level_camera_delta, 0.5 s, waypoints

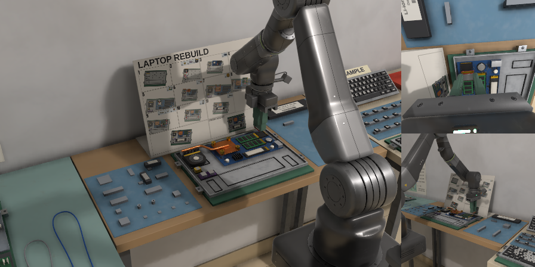R 182 777 1312, 1 100 0, 48 -1 -88, 23. Base. Camera 835, 0 52 85, 100 1 0

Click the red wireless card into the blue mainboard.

R509520509500500500477 B500500500
